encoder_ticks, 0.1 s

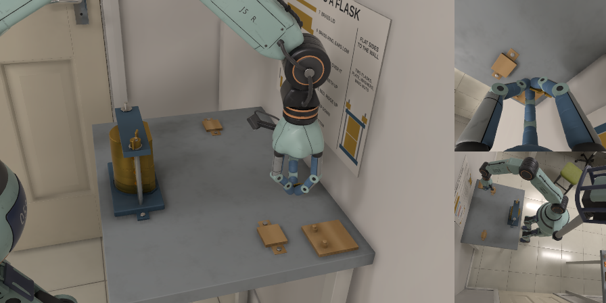R joints 13 44 79 4 47 -27, 573 -130 83, 4 1 -100, 98 21 4, 0, tips 0 -7 146, 8 4 146, -8 4 146. Torso joints 280. Base. Camera 245 -788 605, 24 82 -53, 96 -27 3
2194,2547,2951,2091,2587,1737,0,0,-7,146,8,4,146,-8,4,146,280,0,0,2048

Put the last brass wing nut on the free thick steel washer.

2170,2462,3083,2098,2547,1646,0,0,-1,142,-1,0,141,1,0,141,280,0,0,2048
